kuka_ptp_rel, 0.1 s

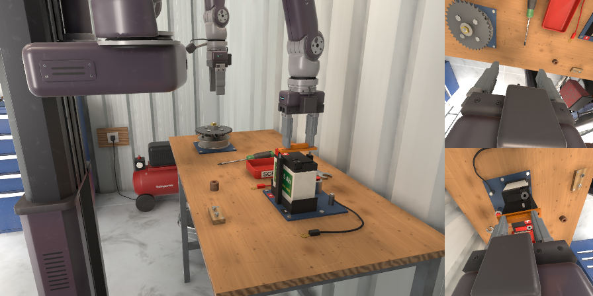R joints -19 36 40 85 1 19 108, 418 -67 174, -1 0 -100, -100 1 1, 51. L joints 22 21 21 132 -1 6 -20, 296 284 261, -1 0 -100, 0 -100 0, 82. Torso joints 886. Base. Camera 63 -733 395, 23 92 -31, 97 -24 -1

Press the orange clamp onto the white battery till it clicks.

R: GRIP(41.1)
